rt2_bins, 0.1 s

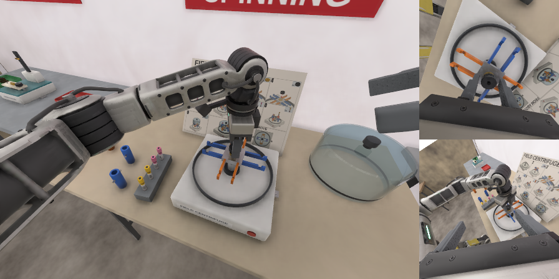R 271 -187 401, 45 71 -54, 77 -62 -16, 110. L 437 -78 160, 0 0 -100, 100 -5 0, 42. Base. Head -1 44. Camera 122 -2 487, 72 -2 -69, -2 -100 0

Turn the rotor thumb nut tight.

0 128 128 128 128 128 128 0 128 128 128 128 128 129 157 128 128 128 128 128
